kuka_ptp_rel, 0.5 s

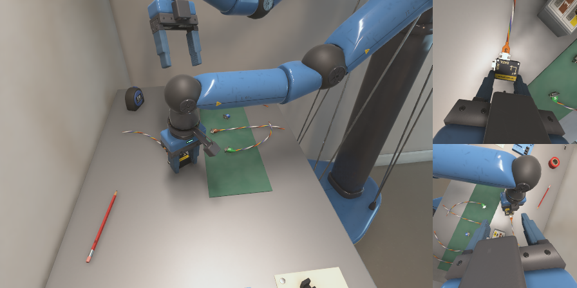R joints -21 60 62 30 -107 -82, 664 118 252, 1 51 -86, 91 36 22, 70. L joints 2 46 51 12 -93 -71, 701 197 18, 7 -20 -98, -94 -34 1, 44. Torso joints 646. Camera 751 702 491, -20 -74 -64, -96 29 -3

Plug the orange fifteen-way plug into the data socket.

L: PTP_REL {A1 -0.01, A2 0.10, A3 -0.47, A4 0.01, A5 0.38, A6 -0.06}
L: GRIP(72.1)
